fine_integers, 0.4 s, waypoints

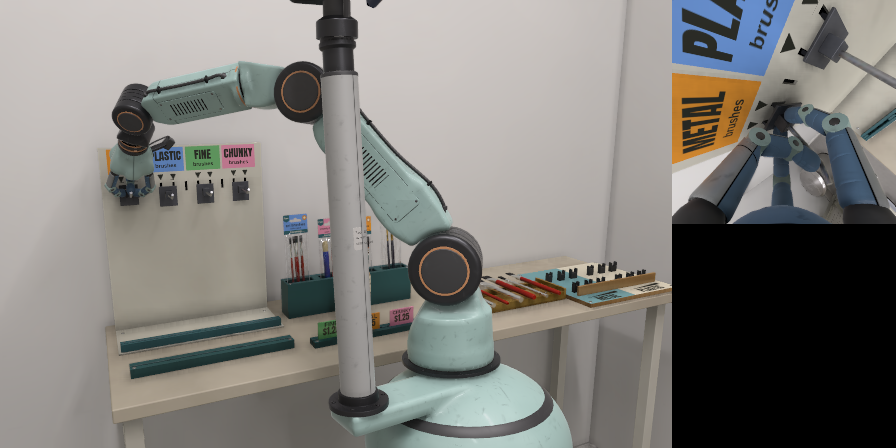R 574 429 1236, 70 2 -71, -71 10 -70, 21, tips 0 28 103, 13 2 143, -14 3 144. Base. Camera -741 577 1410, 87 -44 -20, -46 -89 -1
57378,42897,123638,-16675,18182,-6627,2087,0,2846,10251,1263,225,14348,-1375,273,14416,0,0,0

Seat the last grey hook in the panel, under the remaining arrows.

58078,42768,123374,-16665,18176,-6637,610,0,2837,10258,-272,-29,13575,208,-26,13618,-1,0,0
